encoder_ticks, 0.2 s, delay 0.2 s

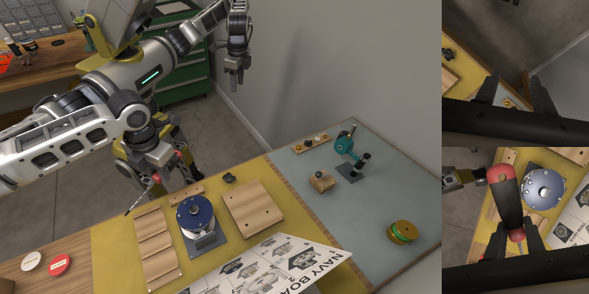R joints 129 64 -109 134 -67 91 -23, 299 -225 248, 0 0 -100, 100 -1 0, 27. L joints 130 63 -111 133 113 -91 66, 301 225 250, 0 1 -100, 1 100 1, 46. Torso joints 472. Base. Camera 599 -410 692, -35 57 -75, 88 48 -5
3510,2782,811,3567,1284,3083,1786,27,3532,2769,789,3562,3339,1018,2800,46,472,0,0,2048

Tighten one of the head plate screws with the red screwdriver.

3511,2780,811,3567,1285,3083,1787,0,3532,2770,790,3563,3338,1018,2801,46,472,0,0,1904
